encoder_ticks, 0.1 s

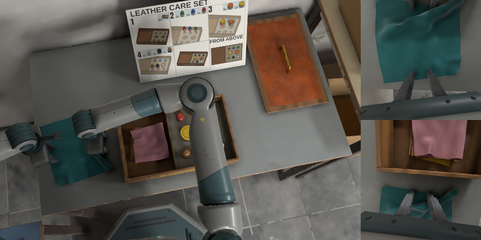R joints 97 5 -94 104 -84 85 11, 480 94 14, 0 0 -100, -100 4 0, 40. L joints 100 58 -98 128 94 -87 -8, 473 280 14, 0 0 -100, -98 -21 0, 39. Torso joints 518. Base. Camera 145 -124 1264, 29 -6 -95, -17 -99 1
3148,2104,978,3234,1088,3016,2177,40,3183,2704,929,3508,3113,1063,1958,39,518,0,0,2048

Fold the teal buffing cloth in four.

3146,2104,977,3233,1088,3016,2176,40,3180,2705,928,3508,3110,1066,1957,39,517,0,0,2048
